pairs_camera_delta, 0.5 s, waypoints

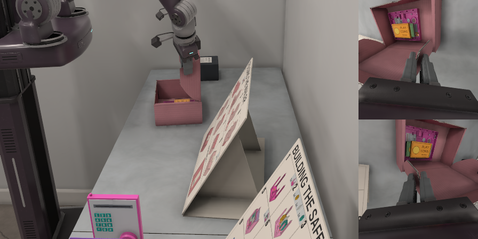R 24 -165 1464, 6 63 77, -35 -71 61, 13. L 22 -267 1687, 8 100 -3, 32 0 95, 13. Base. Camera 666, -5 -91 -42

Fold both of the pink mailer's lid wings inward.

R: position x=-36 y=+9 z=+19 rotation rx=+2.2 ry=+11.8 rz=+11.4 grip=-4 | L: position x=-37 y=+20 z=-6 rotation rx=-2.1 ry=-15.9 rz=-1.3 grip=-4 | base forward=+0 left=+0 turn_left=+0.0
